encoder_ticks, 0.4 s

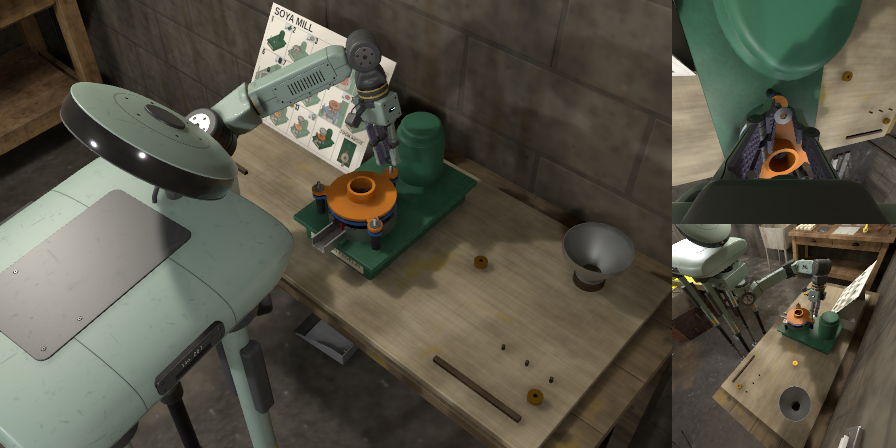R joints -56 100 68 95 64 101 139, 708 -1 204, -3 -28 -96, -11 -95 28, 21. Torso joints 589. Base. Camera -312 -705 1285, 53 45 -72, 61 -79 -5
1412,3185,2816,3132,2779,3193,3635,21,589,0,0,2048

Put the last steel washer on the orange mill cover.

1410,3176,2822,3143,2788,3183,3634,20,589,0,0,2048
